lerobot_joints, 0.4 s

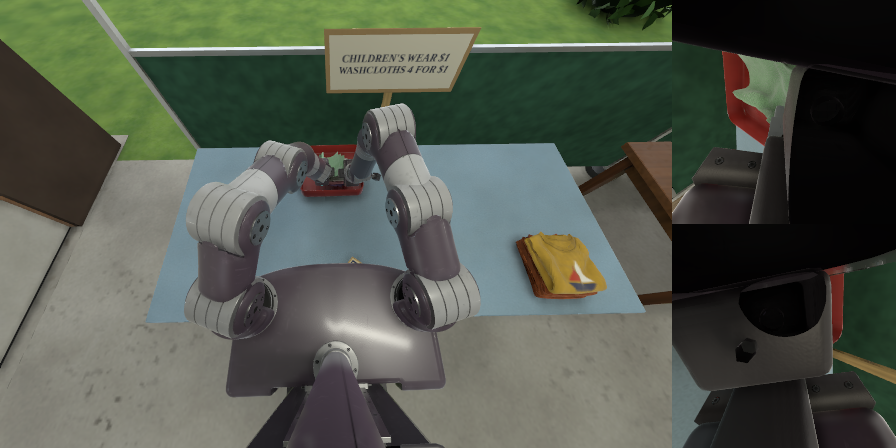R joints -14 65 4 97 1 -22 -80, 586 -62 70, 58 13 -80, 81 0 59, 2. L joints -21 43 56 50 -106 10 33, 590 28 71, 57 -4 -82, -82 1 -57, 3. Torso joints 747. Base. Camera 3 -2 842, 42 -1 -91, -3 -100 0
{"right_j1.pos": -13.8, "right_j2.pos": 65.2, "right_j3.pos": 3.5, "right_j4.pos": 96.7, "right_j5.pos": 1.3, "right_j6.pos": -22.3, "right_j7.pos": -80.1, "right_grip.pos": 2, "left_j1.pos": -20.8, "left_j2.pos": 43.1, "left_j3.pos": 56.0, "left_j4.pos": 49.8, "left_j5.pos": -106.3, "left_j6.pos": 10.0, "left_j7.pos": 33.2, "left_grip.pos": 3, "t1.pos": 747.3, "forward.pos": 0.0, "left.pos": 0.0, "turn_left.pos": 0.0}

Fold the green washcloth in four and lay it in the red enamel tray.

{"right_j1.pos": -13.5, "right_j2.pos": 65.4, "right_j3.pos": 2.7, "right_j4.pos": 95.6, "right_j5.pos": -2.2, "right_j6.pos": -16.4, "right_j7.pos": -76.3, "right_grip.pos": 0, "left_j1.pos": -20.5, "left_j2.pos": 48.3, "left_j3.pos": 42.7, "left_j4.pos": 60.5, "left_j5.pos": -99.5, "left_j6.pos": 8.5, "left_j7.pos": 26.8, "left_grip.pos": 0, "t1.pos": 747.3, "forward.pos": 0.0, "left.pos": 0.2, "turn_left.pos": 0.0}
